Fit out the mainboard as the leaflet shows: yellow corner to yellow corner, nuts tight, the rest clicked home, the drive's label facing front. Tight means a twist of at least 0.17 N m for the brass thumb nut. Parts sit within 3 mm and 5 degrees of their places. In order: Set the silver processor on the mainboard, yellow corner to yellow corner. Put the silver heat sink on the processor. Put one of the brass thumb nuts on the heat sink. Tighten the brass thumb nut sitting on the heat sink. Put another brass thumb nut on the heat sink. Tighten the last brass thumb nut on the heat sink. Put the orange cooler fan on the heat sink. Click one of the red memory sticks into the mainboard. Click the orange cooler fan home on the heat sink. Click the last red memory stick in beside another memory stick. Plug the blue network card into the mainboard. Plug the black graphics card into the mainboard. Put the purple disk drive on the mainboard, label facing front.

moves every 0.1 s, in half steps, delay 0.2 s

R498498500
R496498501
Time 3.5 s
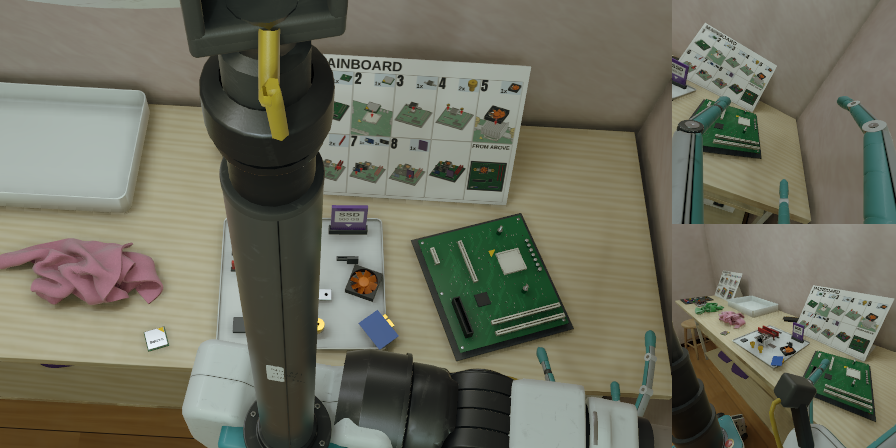C562 R617814354511515598599501489175t500404700i583548700m417548700e639719286

R493502505500500502500
R487506513500498508500
R476514523499498514500
R465520535498496520500
R455526547496496526500
R442530559497494532500
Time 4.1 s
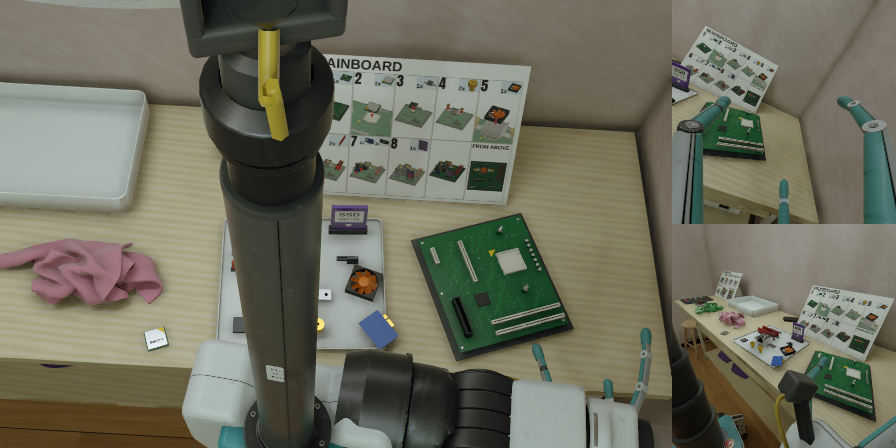C562 R615816356510516598599505489175t500404700i583548700m417548700e639720286

R429532570496492538500
R416532582495488542500
R401530594493486548500
R388524604491482551500
R374516613490480555500e497558524
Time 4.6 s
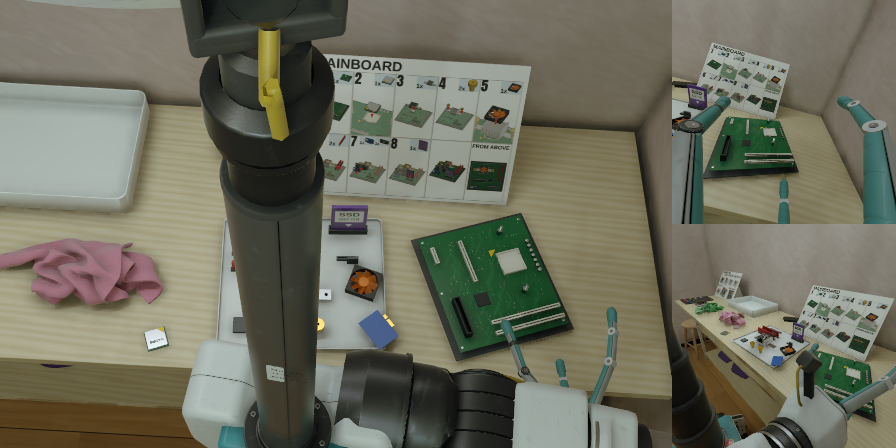C562 R602822369500520598596529494175t500404700i583548700m417548700e639727286

R361506618488476555500
R343494624485472556500
R325480629483466558500
R321466622480462553500e492558564
R317450610477460548500e493546574
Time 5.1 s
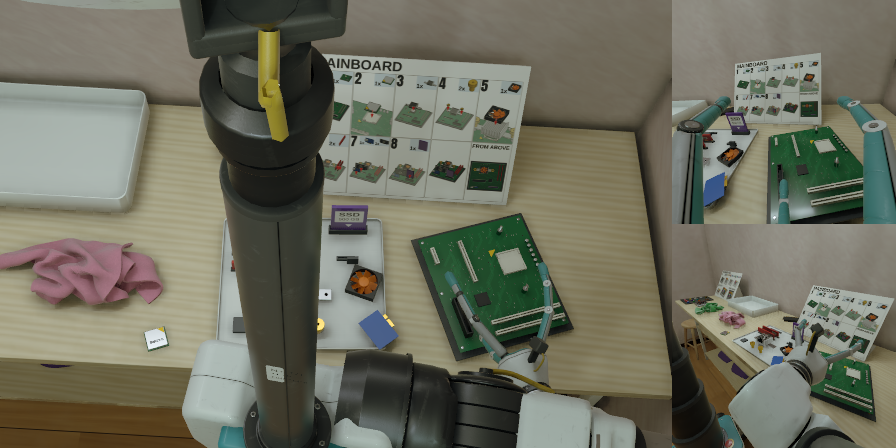C562 R574825392478523595578562503175t500404700i583548700m417548700e638740291

R315436602474456543500
R314424587471456537500
R317414574469454528500
R324408555467454519500
R335404541467456511500e481498619
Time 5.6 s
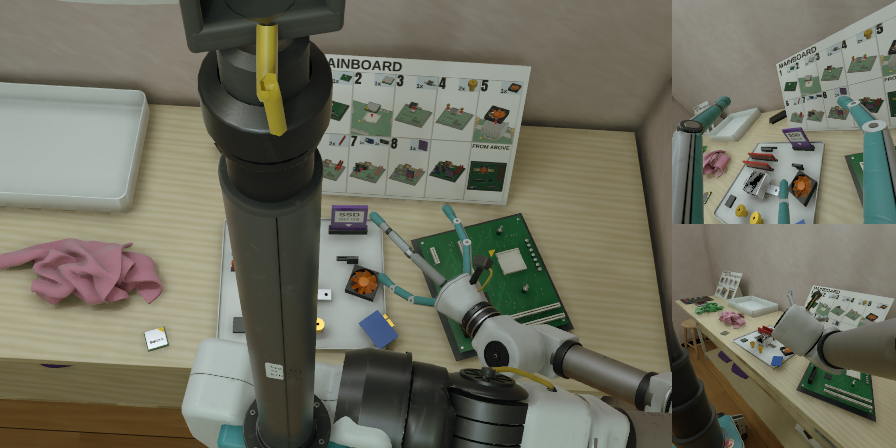C562 R540817411449525582555583509175t500404700i583548700m417548700e636752306

R347406525467460501500e478486624
R360406510467462493500e475472628
R375408498469468483500e471462627
R396414489471474475500e468448624
R418420483473480467500e468438616
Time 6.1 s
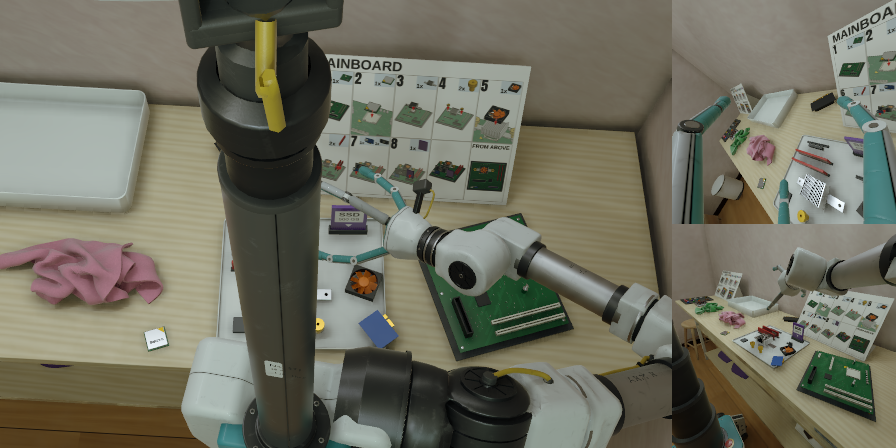C562 R505798419425537555546589504175t500404700i583548700m417548700e631754328

R442426485478488462500e464430607
R460430485481494459500e461420600
R478432487487500458500
R492434490491506457500
R504436493495512458500
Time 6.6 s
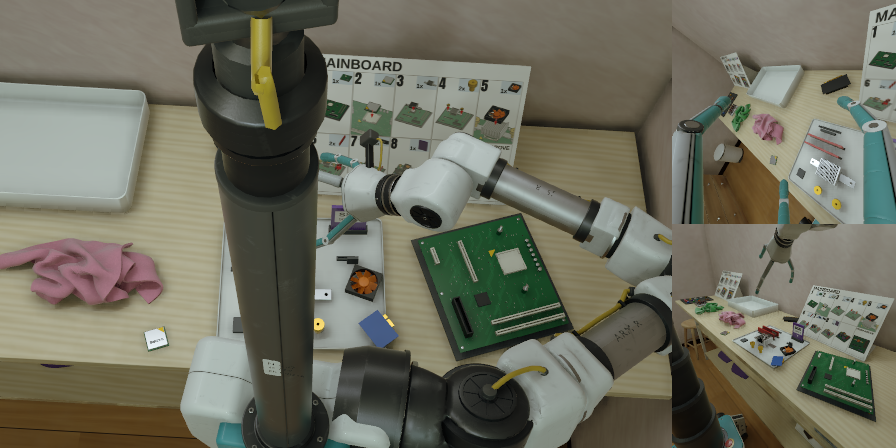C562 R491785416431561539565576496175t500404700i583548700m417548700e624742353

R512438494499516459500
R519438498503518462500
R523438499506520464500
R524440501507520467500
R524444501511520472500
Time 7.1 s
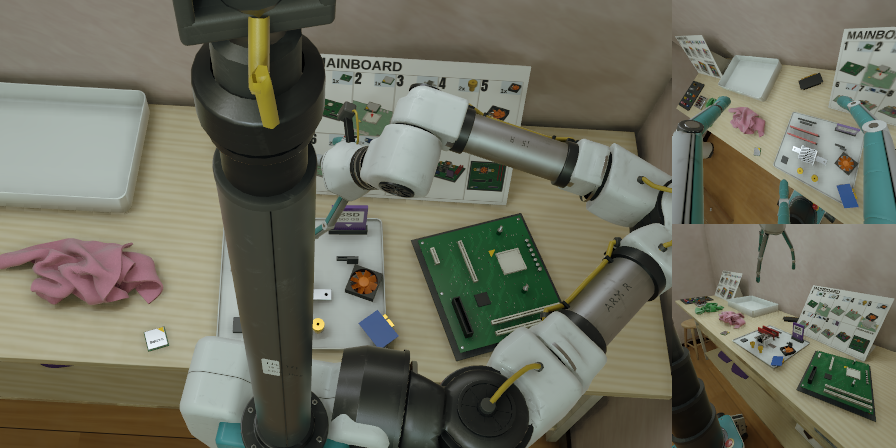C562 R494775415451577541581558489175t500404700i583548700m417548700e615725367

R522448501510520476500
R520454501511518480500
R516462500508514483500
R513470499507512487500
R507480497504508491500
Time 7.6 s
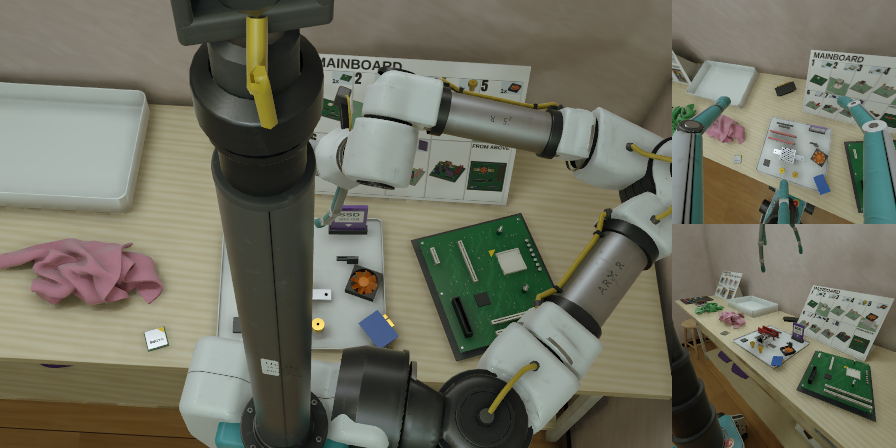C562 R501763416474581552589542480175t500404700i583548700m417548700e608711373

R502486498
hold
R498496498
hold
hold
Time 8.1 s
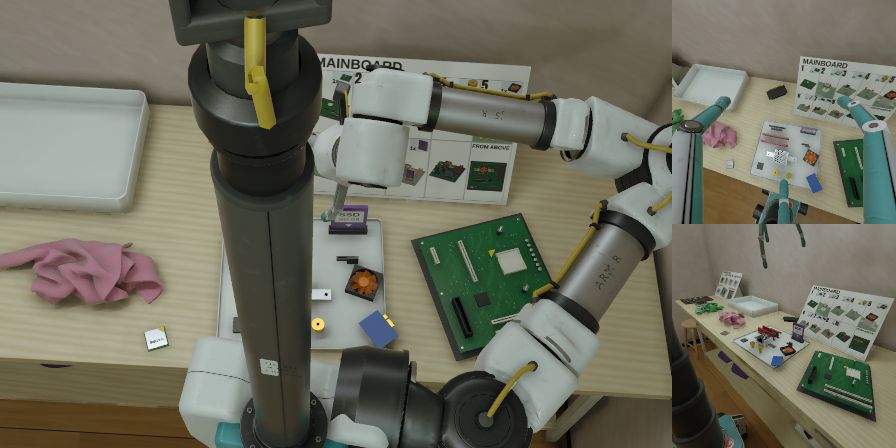C562 R503760417480581555590538477175t500404700i583548700m417548700e605706375

hold
hold
R495498497
hold
R495496497
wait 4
R497502497
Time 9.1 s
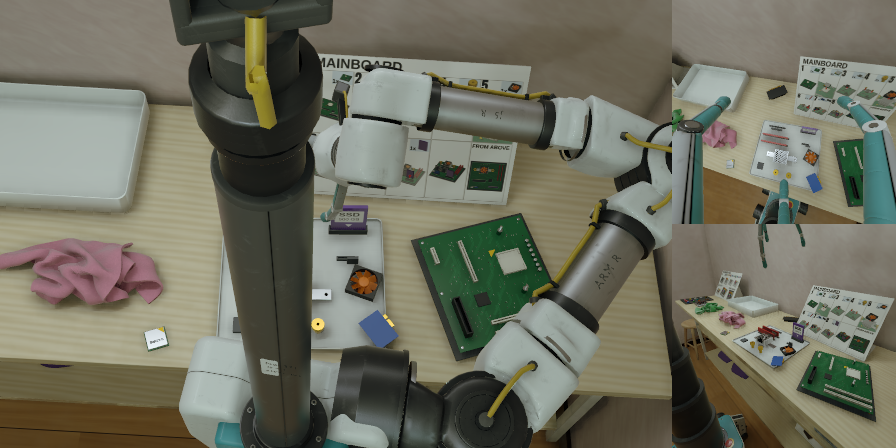C562 R503760416480581555590538477175t500404700i583548700m417548700e605706375

R497510497e507524497
R497524497e506544499
R497536497e503568503
R496548499e503580503
R496560499e503590503
R496568499e505594503
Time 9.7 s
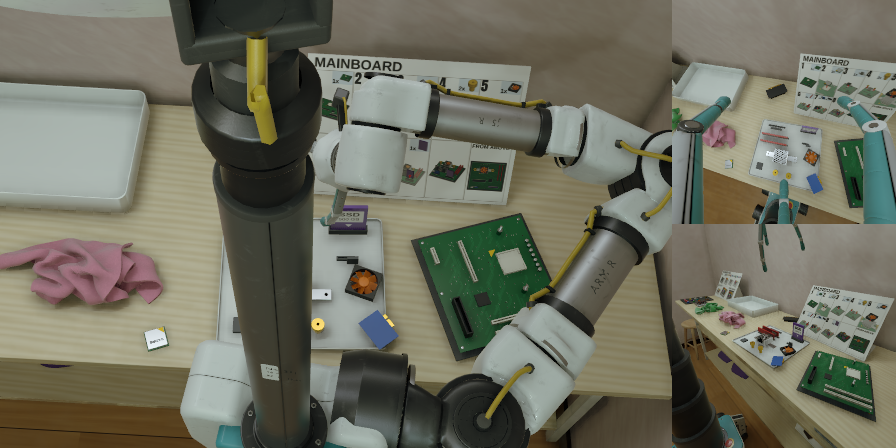C562 R503764416480581555590538477175t500404700i583548700m417548700e605711376

R497568497e504590501
R498566498e503588503
R498562498e505584503
R498560500e505582503
R496564499e503580505
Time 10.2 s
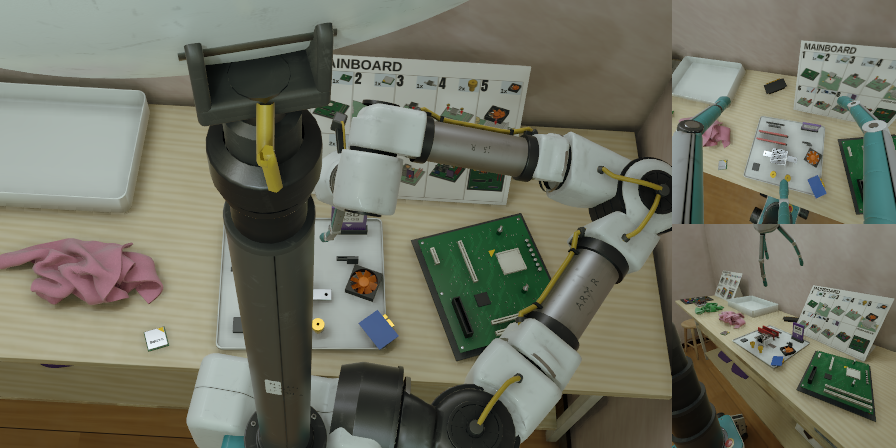C562 R503778416480581555590538477175t500404700i583548700m417548700e605728377

R496564499e505582505
R496560499e505576505
R498552500e505570505
R498552498e505570505
R498554498e505570507
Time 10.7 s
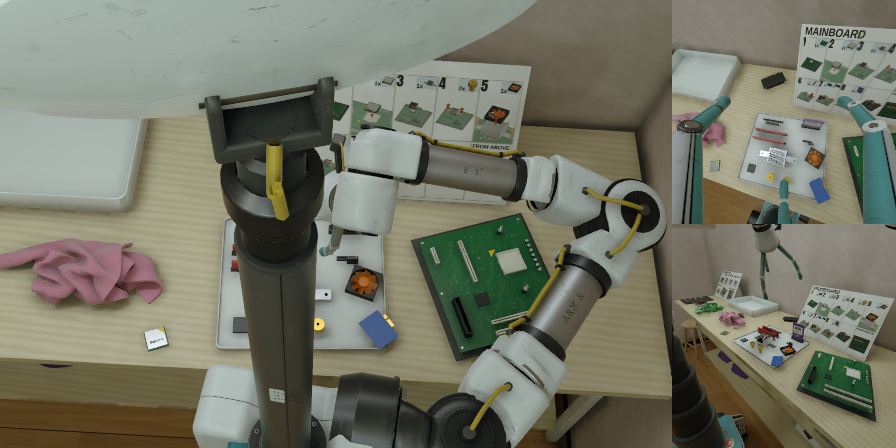C562 R503790417480581555590538477175t500404700i583548700m417548700e604744379

R497558497e504574509
R496556499e502572511
R496556499e502576511
R497548497e502568511
R497546497e502564511
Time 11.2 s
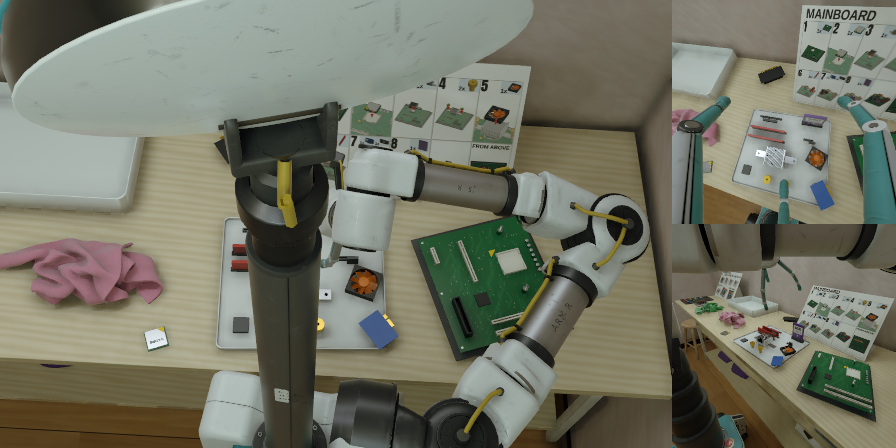C562 R503802417480581555590538477175t500404700i583548700m417548700e604758381

R497544497e502560511
R498544498e501562513
R498538498e500562516
R498528498e498552516
Re498538510
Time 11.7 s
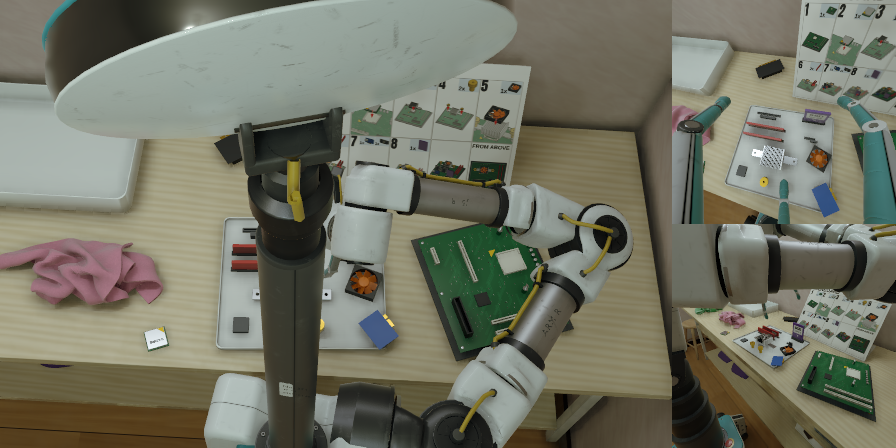C562 R503811416480581555590538477175t500404700i583548700m417548700e603770385

R497502497
hold
hold
hold
hold
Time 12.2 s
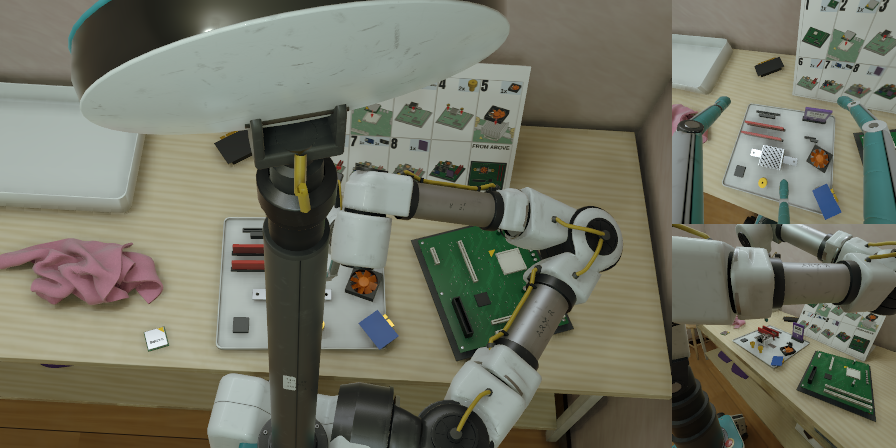C562 R503813416480581555590538477175t500404700i583548700m417548700e602777387

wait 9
B497505500
B490515500
B482528500
B475538500
B470546499
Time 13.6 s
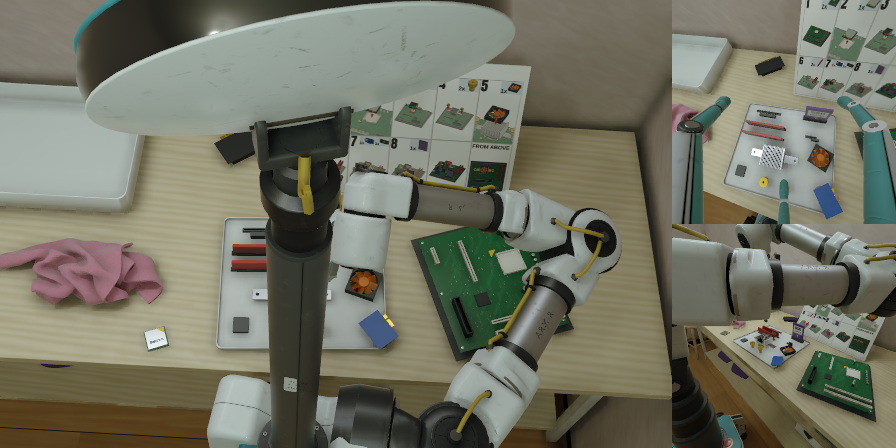C562 R502814415480581555589538477175t500404700i583548700m417548700e599777386

B467550499
B466551499
B467549500
B470545500
B474538499
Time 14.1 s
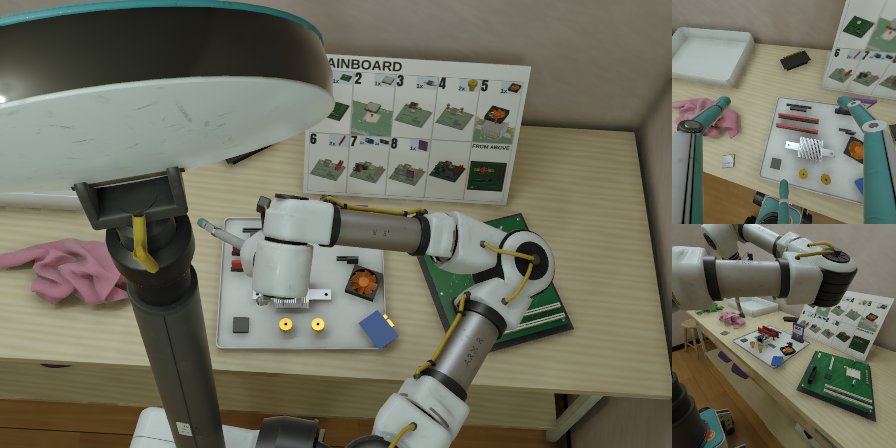C562 R476814405480581555590538477175t500404700i583548700m417548700e571777376

B480529499
B488518500
hold
hold
hold
